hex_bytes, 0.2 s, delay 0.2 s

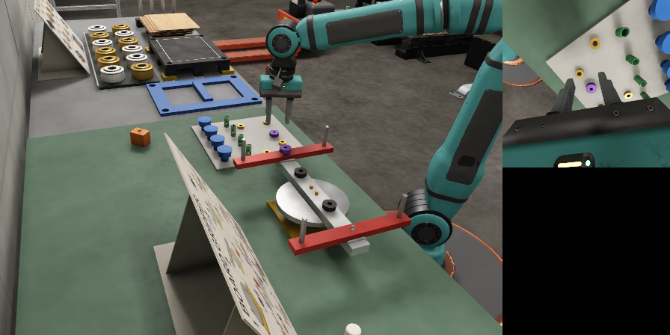R 97 542 1095, 0 100 -1, -100 0 -5, 42. Base. Camera 632, 2 54 84, 100 -4 0

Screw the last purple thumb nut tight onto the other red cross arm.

7C57F58A58017E97C59EA800800800
